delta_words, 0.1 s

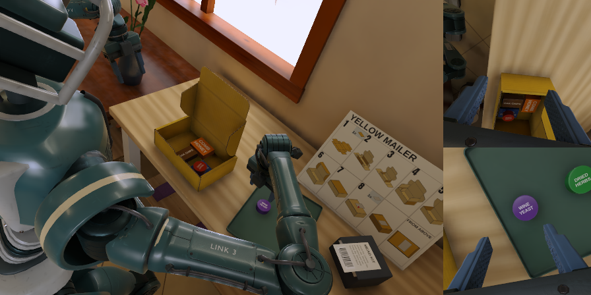R 245 658 485, 15 98 13, 67 -1 -74, 64. L -196 559 814, 30 95 -9, 73 -17 66, 70. Base. Camera 773, 13 71 69, 98 -18 0

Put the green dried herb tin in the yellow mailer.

R right 60 down 11 near 28 tipaway 0 L right 0 B500500500
